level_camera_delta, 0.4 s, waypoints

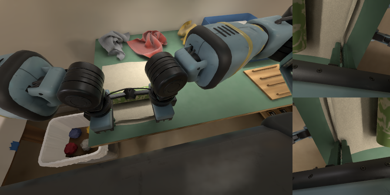R 41 377 164, 1 100 1, -19 -1 98, 5. L -122 378 132, 0 100 0, 20 0 -98, 7. Base. Head -12 58. Camera 393, 0 85 53, 100 0 0

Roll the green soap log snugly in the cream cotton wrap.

R502500488499499501498 L502500488500500501501 B500500500 E500500
